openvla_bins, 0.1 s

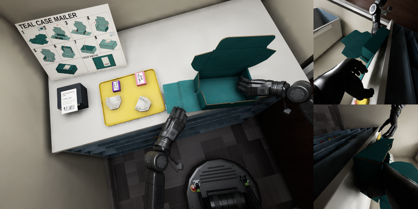R 408 -96 859, -12 -46 88, -96 28 1, 8, tips 17 34 125, 21 56 124, 4 58 124, -12 58 121, -28 62 109. L 89 61 813, 9 -42 90, -60 70 39, 52, tips 15 -12 125, 21 -77 125, 4 -82 125, -13 -83 122, -27 -85 109. Base. Camera 1704, -10 -32 -94

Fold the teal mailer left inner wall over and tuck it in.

128 128 128 128 128 128 0 128 128 128 128 128 128 128 128 128 128 128 128 128 128 128 131 121 125 127 127 142 148 128 128 128 128 128 128 128 128 128 128 128 128 128 129 128 128 128 128
